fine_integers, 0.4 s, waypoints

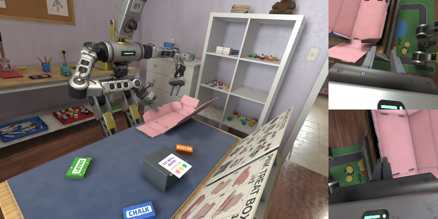R 401 -19 54, 41 50 -76, 88 0 48, 2. L 367 199 107, 27 -62 -74, -95 -3 -32, 36. Base. Camera 1021 -754 494, -55 73 -41, 76 64 11
40102,-1865,5391,-19255,-22122,-10771,247,36668,19881,10708,18475,-20032,10016,3599,0,0,0

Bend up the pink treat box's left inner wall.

40082,-1793,5182,-19220,-22097,-10695,16,38646,12558,8314,19278,-21777,10598,3600,-2,-1,0
